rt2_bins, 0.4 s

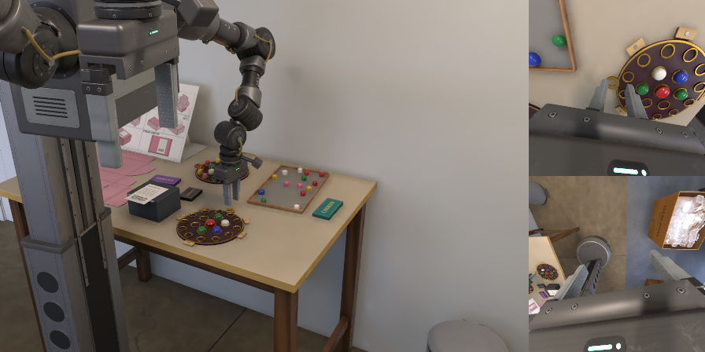R 413 -479 591, 0 0 -100, 0 -100 0, 110. L 181 380 54, 0 0 -100, -28 -96 0, 31. Base. Camera 687 -928 779, -27 87 -42, 96 30 0

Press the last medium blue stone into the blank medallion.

0 128 128 128 128 128 128 0 150 198 125 128 128 128 183 128 128 128
